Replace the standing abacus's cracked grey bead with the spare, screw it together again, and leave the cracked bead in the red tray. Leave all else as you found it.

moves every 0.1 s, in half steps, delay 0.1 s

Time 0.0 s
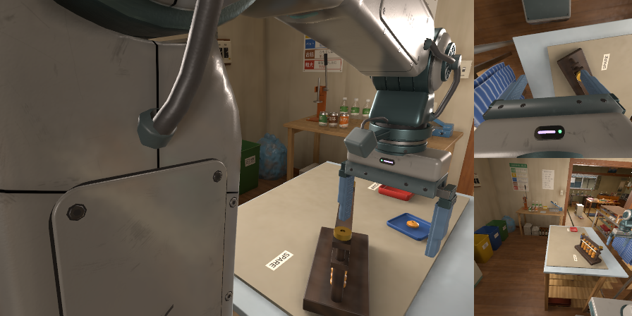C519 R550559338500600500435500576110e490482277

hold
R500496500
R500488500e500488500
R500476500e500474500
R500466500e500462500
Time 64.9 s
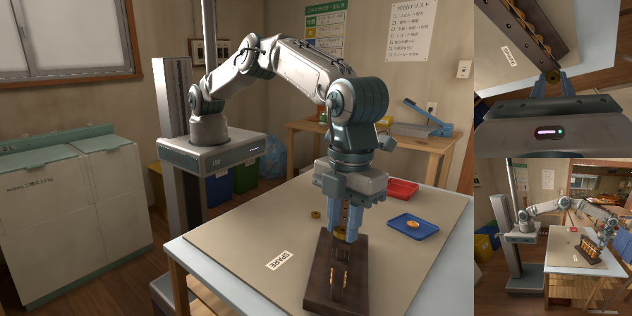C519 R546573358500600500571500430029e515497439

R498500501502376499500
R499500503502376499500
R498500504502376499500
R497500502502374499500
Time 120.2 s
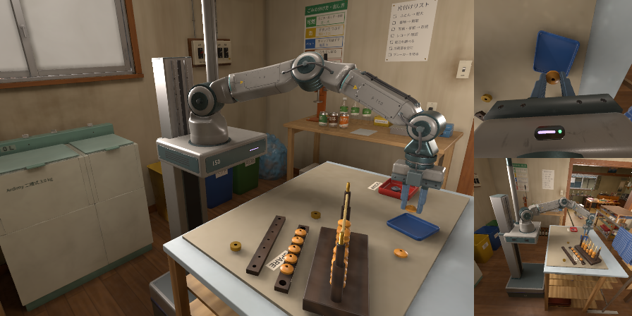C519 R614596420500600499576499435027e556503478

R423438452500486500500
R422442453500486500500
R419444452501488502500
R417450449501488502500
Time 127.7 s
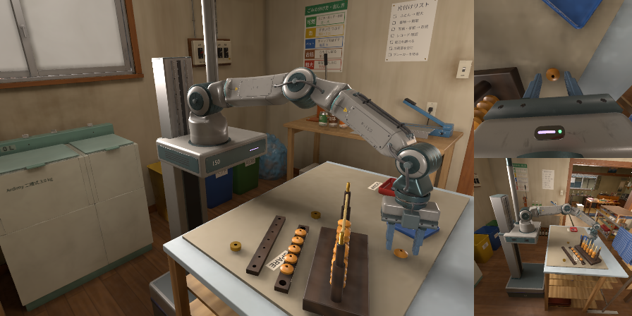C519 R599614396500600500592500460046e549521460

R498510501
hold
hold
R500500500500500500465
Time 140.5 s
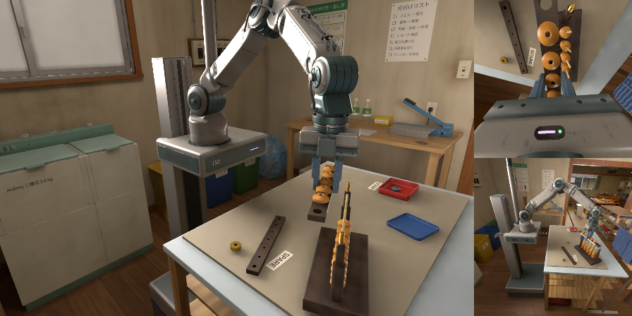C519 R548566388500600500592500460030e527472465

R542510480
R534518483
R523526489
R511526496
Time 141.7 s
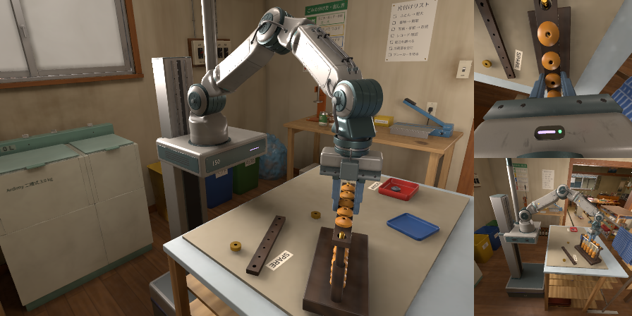C519 R557576384500600500592500461030e531481460

hold
R500504500
R500510500
R500516500
R499520498
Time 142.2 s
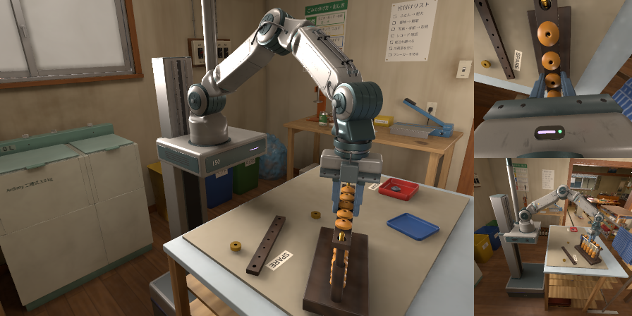C519 R557578384500600500592500461030e531482459

R499524498
R500530500
R500534500
R500534500
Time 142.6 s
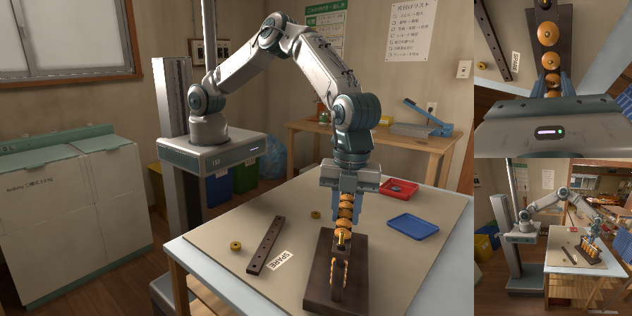C519 R557584384500600500592500461030e532485458

R500524500
R500516500
R500508500
hold
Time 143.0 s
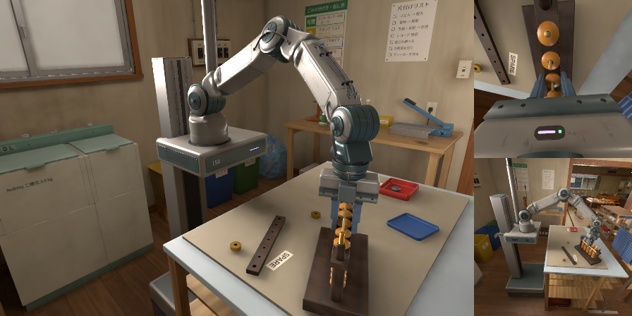C519 R557588384500600500592500461030e533487457

hold
R500500500500500500511
hold
hold
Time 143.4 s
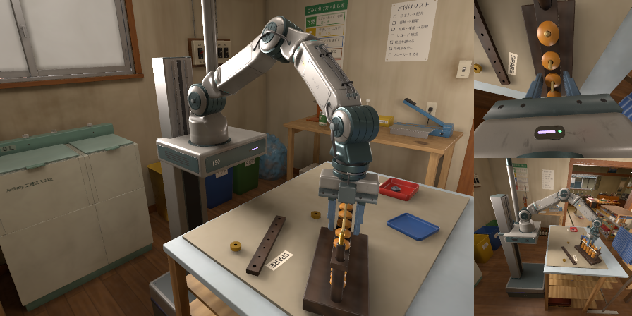C519 R557588384500600500592500461041e533487457

R500500500
R500488500
R500468500
R500442500
R500424500e492470518
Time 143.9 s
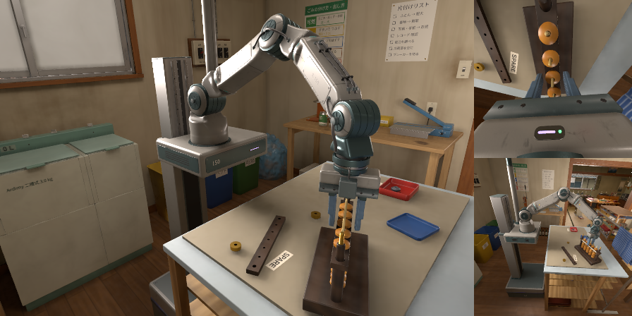C519 R557584384500600500592500461041e532485457

R493428508500500500506e491462524
R480448525e488456530
R462472550e484444540
R446490573e479434552
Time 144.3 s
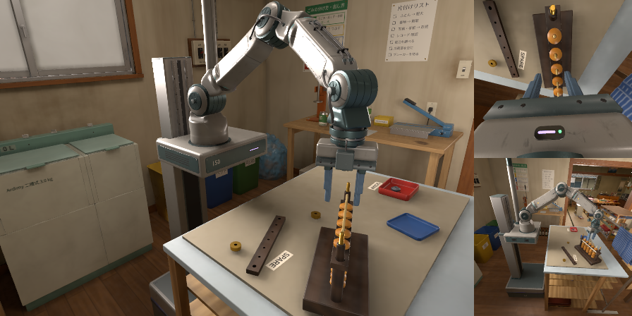C519 R553571389500600500592500461047e529474465

R437502587e472432556
R433512592e470438552
R432520590e470448548
R434526589
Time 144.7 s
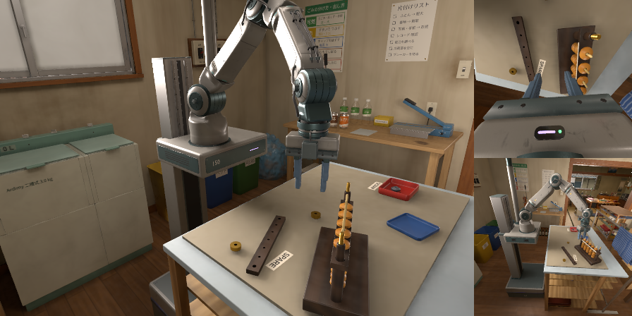C519 R539573407500600500592499461047e523461476

R437536587
R442548583
R450556566
R468556544
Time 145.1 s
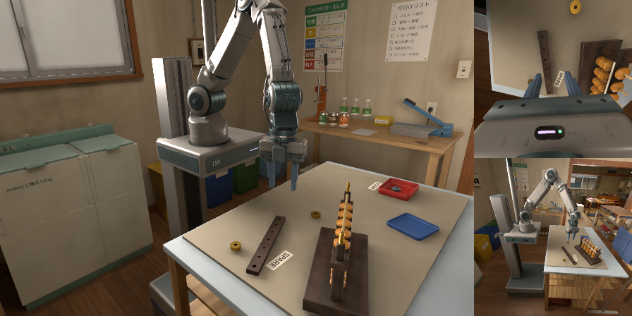C519 R527582424500600500592500461047e518456480

R483546522
R495532507
R498518501
R500508500
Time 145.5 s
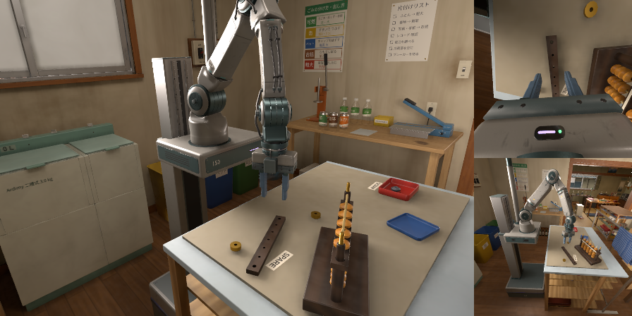C519 R524589427500600500592500461047e519458476

hold
R500500500
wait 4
R496512489
R491526477500502500500
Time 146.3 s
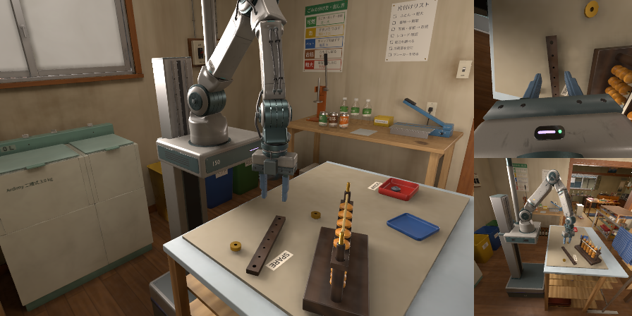C519 R524590426500600500592500461047e519459475

R482544462
R479556452
R479568452
R484574461
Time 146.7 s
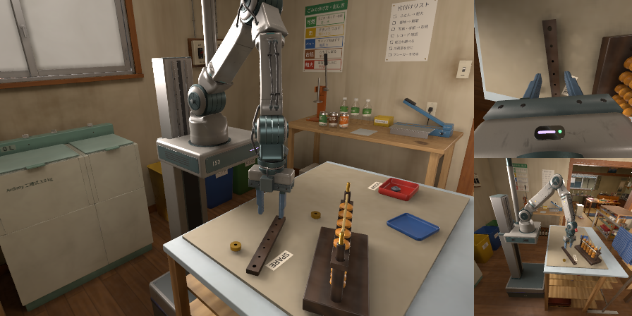C519 R521600418500600500592500460047e520465467

R489568477
R496556489
R499538498
R500524500
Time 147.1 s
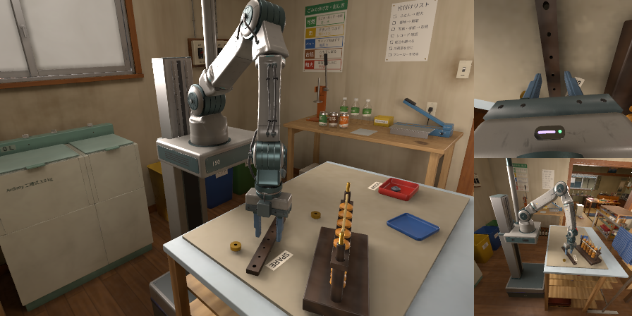C519 R519614414500600500592500460047e520477454

R500512500
R500506500
hold
hold
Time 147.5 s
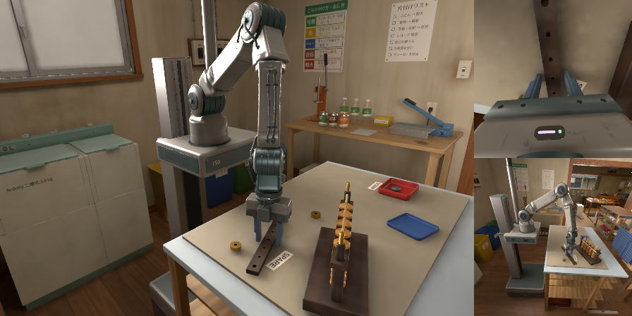C519 R519616414500600500592500460047e519478453

R500500500500500500465
hold
hold
hold
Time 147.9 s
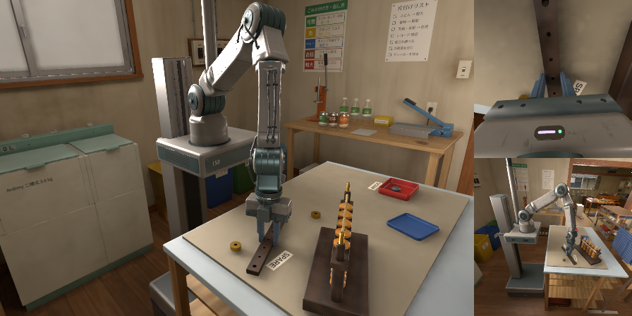C519 R519616414500600500592500460029e519478453

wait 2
R500482500
R503460498
R514434487
R525416476
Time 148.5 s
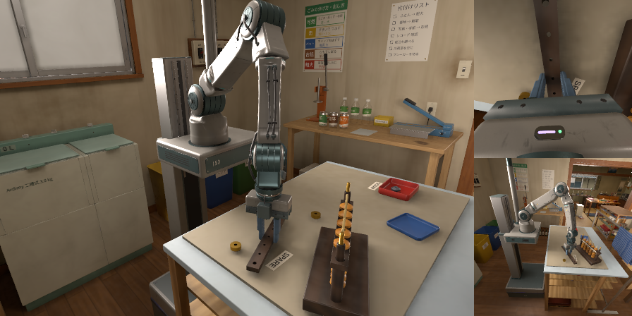C519 R519611414500600500592500460029e520474457

R534410466
R539412459
R543418454
R546420452
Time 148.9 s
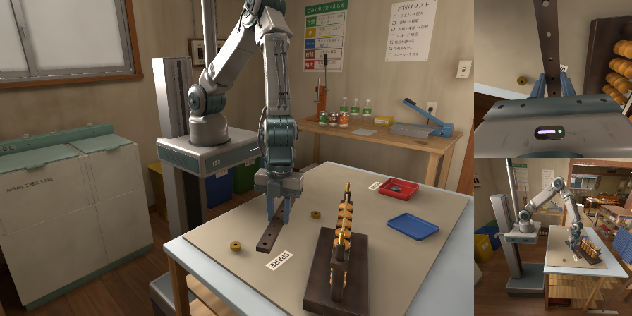C519 R527592406500600500592500460029e522468465

R551422452
R552424451e515504510
R551430452
R550436455
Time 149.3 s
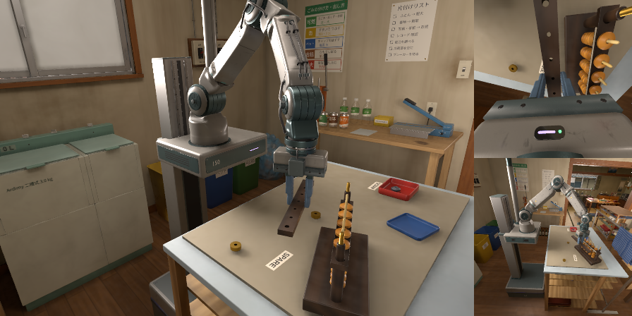C519 R538576396500600500592500460029e524468467

R539450463
R528466472
R518482483
R511490491
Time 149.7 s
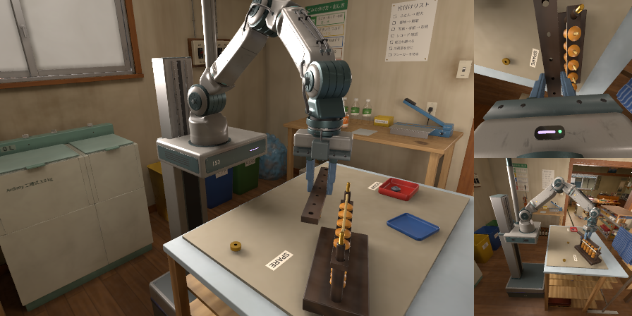C519 R546566389500600500592500460029e526470466

R505496497
R503496498
hold
hold
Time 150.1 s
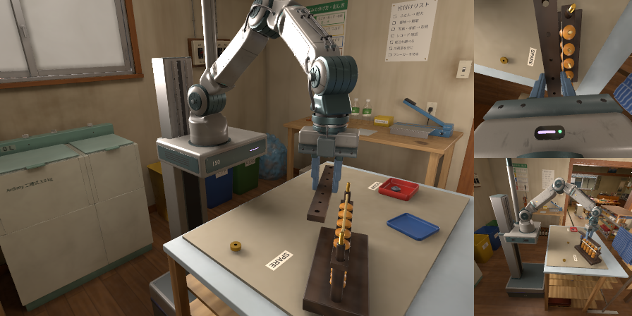C519 R547565388500600500592500460029e526471466

hold
hold
R500500500
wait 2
R513500495
R526502489500498500500
R538506485
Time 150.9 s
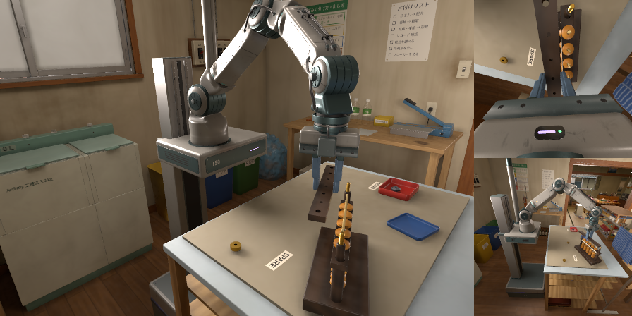C519 R548565387500600500592500460029e527472465

R540510481
R533518485
R524526490
R511526496
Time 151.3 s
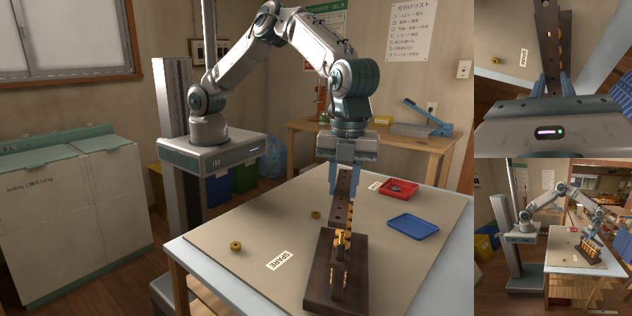C519 R556569384500600500592500461029e530478462

R503522498499498498500
R500520500
R500518500
R500518500
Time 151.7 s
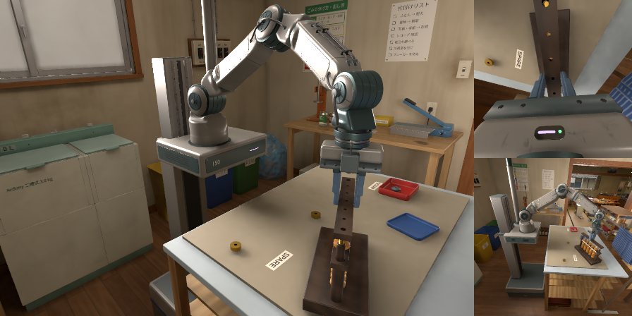C519 R557573384501600500592499461029e531480460

R500516500
R500514500
R500512500
hold
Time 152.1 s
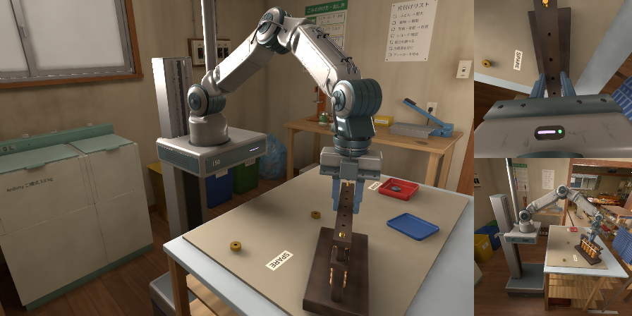C519 R557577384500600500592500461029e531482460

hold
R500502500500500500511
hold
R500498500
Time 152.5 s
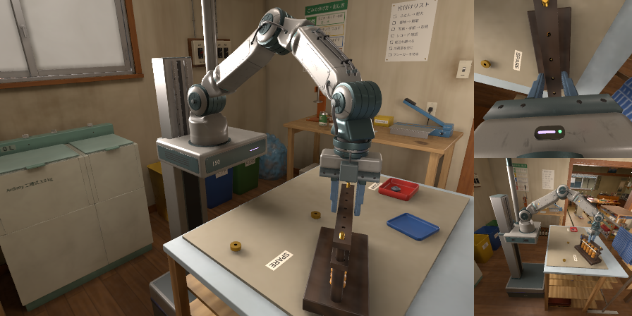C519 R557577384500600500592500461041e531482460

R500480500
R497464502500500500506
R480458509500492500500
R459466517500482500500
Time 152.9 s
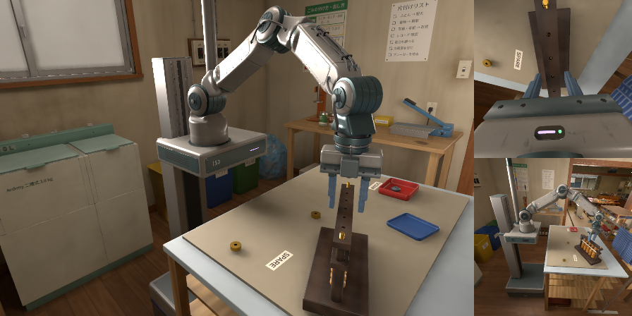C519 R556573384500600500592500462047e529478461

R433490528500458500500
R413514534501434502500
R407530538503420501500
R409538539502416499500
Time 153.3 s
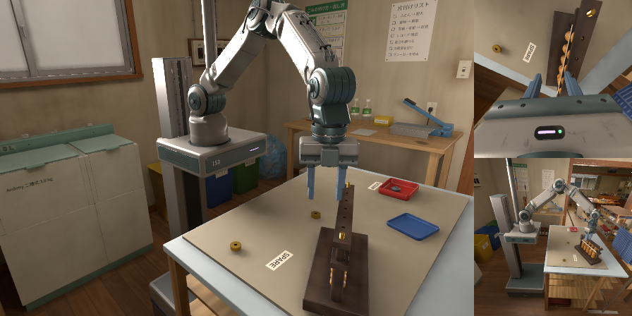C519 R542572390500600500600500497047e520468463

R411546538500414500500
R411550538500412500500e449478488
R413552537500412500500e448486482
R416554535500412500500e442492476
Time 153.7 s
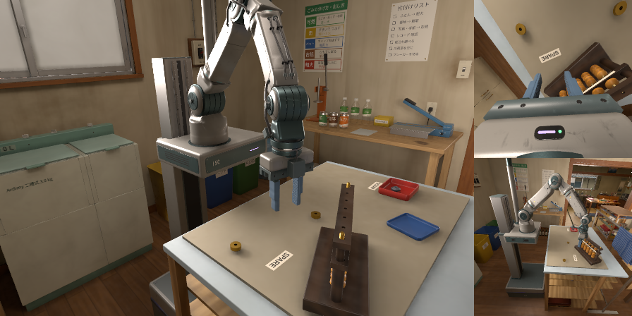C519 R523582398501600500583499556047e508463461

R418560534499412503500
R420562533500414500500
R428564531500424500500
R434564527500436500500
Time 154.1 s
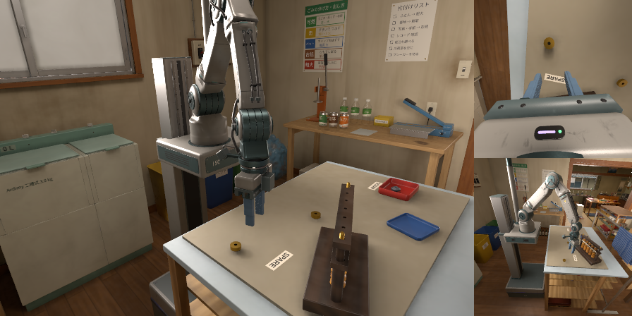C519 R506594405500600500535500594047e495464454

R456560519500458500500
R474548511500480500500
R490532506
R497518502
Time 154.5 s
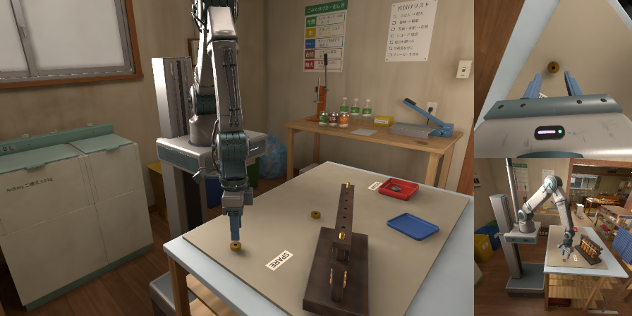C519 R497606408500600500509500600047e490469447

R500508500
R501504497
hold
R500500500
